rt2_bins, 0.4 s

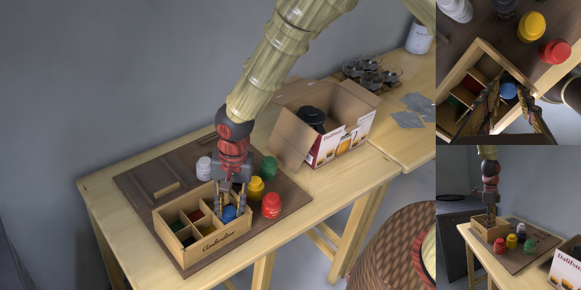R 516 46 838, 0 0 -100, -88 -48 0, 35. Camera 144 580 1640, 45 -58 -67, -78 -62 1

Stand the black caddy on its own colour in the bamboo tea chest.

0 128 128 130 128 128 128 161
